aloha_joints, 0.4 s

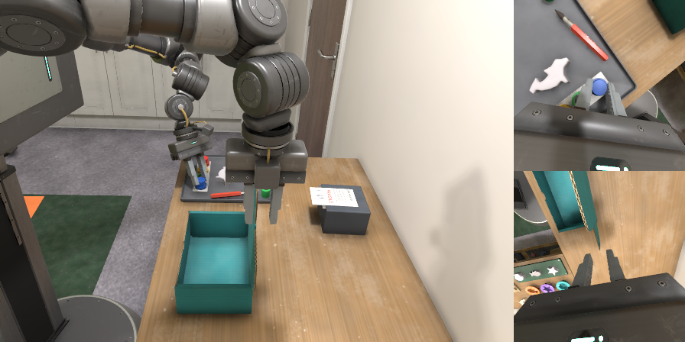R joints 116 3 -130 60 -69 41 -140, 659 -147 275, 0 0 -100, 96 27 0, 26. L joints 47 58 -70 134 -64 -42 -68, 406 259 37, 36 -25 -90, -56 -83 1, 24. Torso joints 774. Base. Camera 738 -607 644, -16 83 -53, 97 22 5
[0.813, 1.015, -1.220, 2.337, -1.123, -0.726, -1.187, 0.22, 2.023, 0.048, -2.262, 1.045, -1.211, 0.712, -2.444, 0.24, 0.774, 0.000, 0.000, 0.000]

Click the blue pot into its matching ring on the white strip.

[0.848, 1.012, -1.223, 2.361, -1.174, -0.711, -1.128, 0.00, 2.023, 0.046, -2.263, 1.043, -1.211, 0.714, -2.445, 0.24, 0.774, 0.000, 0.000, 0.000]
